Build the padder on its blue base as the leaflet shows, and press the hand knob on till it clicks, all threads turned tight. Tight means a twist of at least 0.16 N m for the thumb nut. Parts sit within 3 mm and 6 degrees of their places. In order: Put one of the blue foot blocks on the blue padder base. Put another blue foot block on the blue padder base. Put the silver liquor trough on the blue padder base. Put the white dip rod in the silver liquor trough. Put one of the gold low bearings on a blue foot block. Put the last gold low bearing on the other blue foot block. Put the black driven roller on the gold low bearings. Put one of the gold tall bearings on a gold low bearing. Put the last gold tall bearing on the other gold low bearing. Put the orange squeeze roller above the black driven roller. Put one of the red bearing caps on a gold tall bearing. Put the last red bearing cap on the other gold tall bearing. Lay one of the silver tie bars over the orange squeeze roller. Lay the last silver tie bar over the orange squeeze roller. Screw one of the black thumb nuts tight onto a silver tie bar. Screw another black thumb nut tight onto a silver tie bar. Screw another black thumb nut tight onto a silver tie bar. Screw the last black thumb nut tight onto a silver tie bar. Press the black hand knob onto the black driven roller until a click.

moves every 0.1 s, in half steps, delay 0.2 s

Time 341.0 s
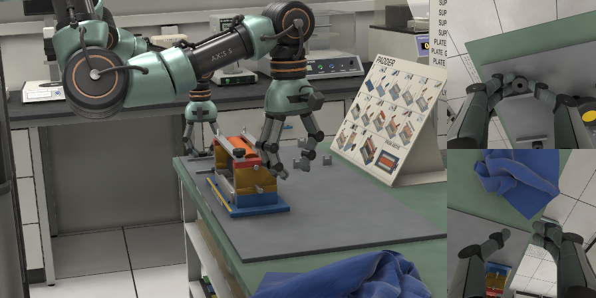C514 R524580551500600500416500445036t500473645i512526647m488526647e450539529 L479622761500600500600500493021t500519646i512482647m488480647e419531720

Lt500477488i500518492m500518493
Lt500475487i500520491m500520492
Lm500520492
R498498499
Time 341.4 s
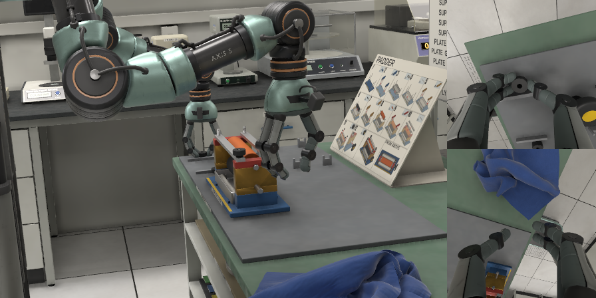C514 R524580551500600500416500445036t500473645i512526647m488526647e450539529 L479622761500600500600500493017t500516645i512483646m488481646e419531720

hold
L498494499t500477489
L498472499
L497444496
L501422487
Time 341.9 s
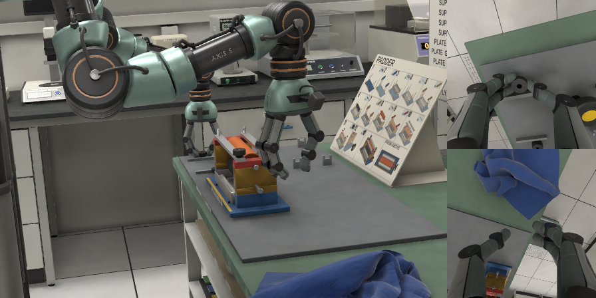C514 R524580551500600500416500445036t500473645i512526647m488526647e450539529 L479622761500600500600500493017t500516645i512483646m488481646e419531720

L507414472500502500500
L518422448
L525434427498504499500
L529442415
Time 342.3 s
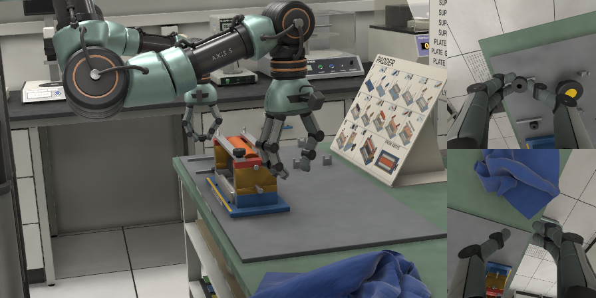C514 R524580551500600500416500445036t500473645i512526647m488526647e450539529 L480608758500600501600500493017t500516645i512484646m488481646e411529723

L529446415499504502500
L530446414499504502500
L529444415500504500500
L528446417
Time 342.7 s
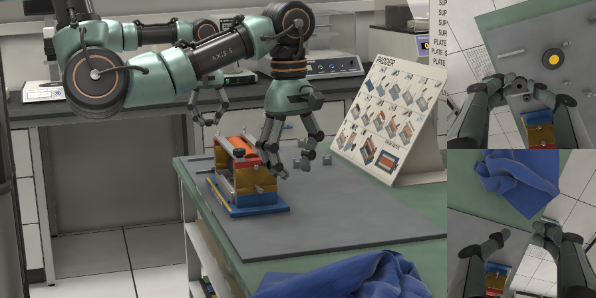C514 R524580551500600500416500445036t500473645i512526647m488526647e450539529 L486595741500600501600500490017t500516645i512484646m488481646e409532720

L530446414498504499500
L531458412497504501500
L533472408499504502500
L534484402500504500500
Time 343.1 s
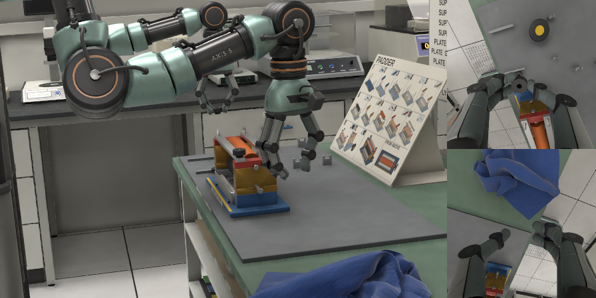C514 R524580551500600500416500445036t500473645i512526647m488526647e450539529 L493584724501600501599500488017t500516645i512484646m488481646e415537710

L534494402500504500500
L534504402500504500500
L530514409500506500500m500521491
L524520424
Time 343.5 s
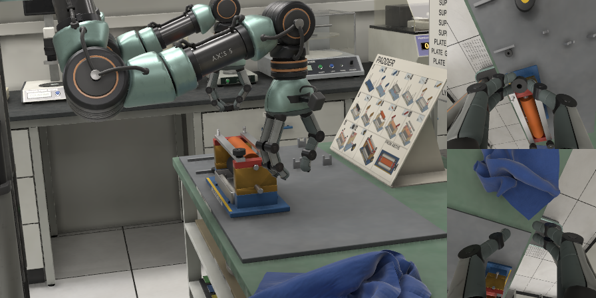C514 R525580550500600499416500445036t500473645i512526647m488526647e450539529 L501580704500600500599500485017t500516645i512484646m488481646e425543689

L517520445
L508512473
hold
hold
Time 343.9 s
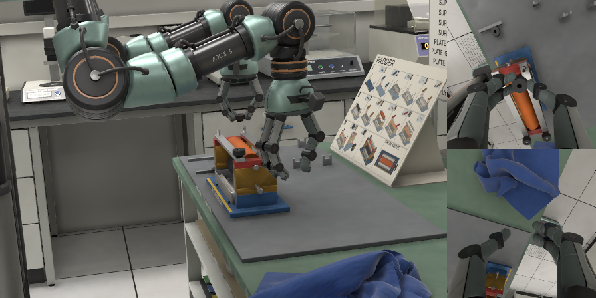C514 R524580550500600500416500445036t500473645i512526647m488526647e450539529 L507584686500600500598500482017t500516645i512484646m488481646e431543670

hold
hold
hold
hold
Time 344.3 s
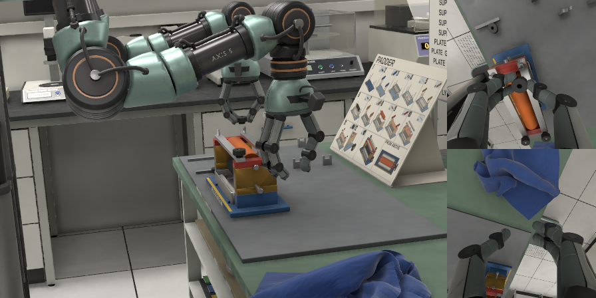C514 R524580550500600500416500445036t500473645i512526647m488526647e450539529 L507584686500600500598500482017t500516645i512484646m488481646e431543670

hold
hold
L495500504
hold
L498500503
